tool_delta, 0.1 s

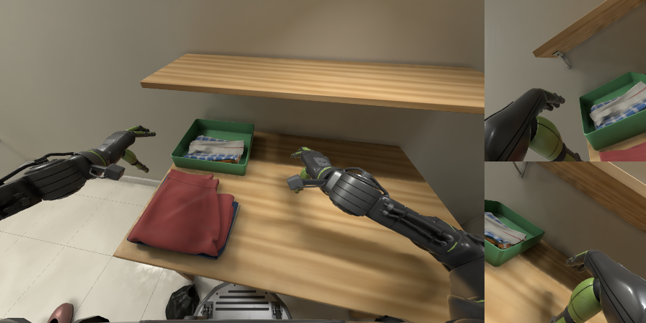R 173 395 337, -13 92 38, 6 -37 93, 96, tips 15 -12 123, 21 104 125, 4 107 125, -13 107 122, -28 104 102. L -300 348 382, 19 82 54, -4 55 -83, 96, tips 15 12 123, 21 -106 124, 4 -106 126, -12 -107 122, -28 -104 102. Base. Head 0 46. Camera 535, 0 72 70, 100 0 0

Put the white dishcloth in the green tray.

R486498502503501500500t500500500i500501500m500500499r500500500l500500500 L497502498500499499500t500500500i500500500m500500500r500500500l500500500 B500500500
